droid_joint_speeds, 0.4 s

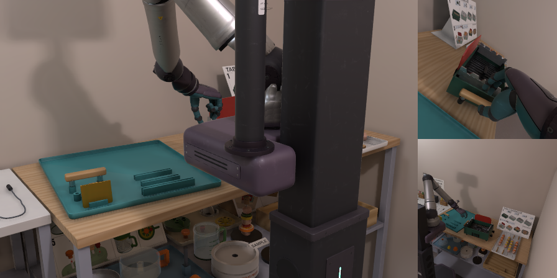R joints -46 43 -46 122 138 -32 -45, 447 -114 181, 13 -22 -97, 5 -97 23, 32, tips 14 23 125, 24 73 127, 6 66 124, -10 40 66, -22 39 60. Torso joints 758. Base. Camera -650 665 520, 78 -56 -29, -59 -81 -1

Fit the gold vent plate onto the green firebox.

[0.00, 0.00, 0.00, 0.00, 0.00, 0.00, 0.00, 0.25, 0.000, -0.072, -0.008, -0.019, 0.065, -0.012, 0.002, -0.046, -0.115, 0.000, 0.000, 0.000, 0.000, 0.000, 0.000, 0.000, 0.000, 0.000, 0.000]
